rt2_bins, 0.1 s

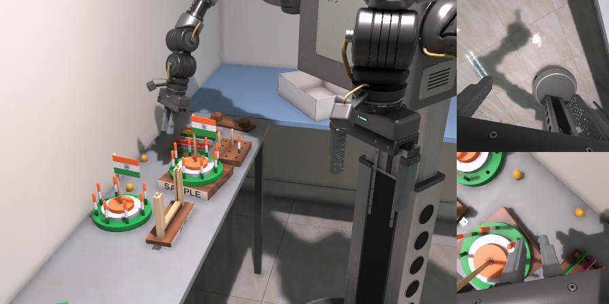R 312 -579 158, 31 2 -95, 7 -100 1, 20. L 495 394 505, 0 0 -100, 0 -100 0, 110. Base. Camera 1019 827 908, -49 -73 -47, -83 56 -2

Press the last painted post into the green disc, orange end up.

0 108 131 128 127 131 130 208 128 128 128 128 128 128 0 128 128 128
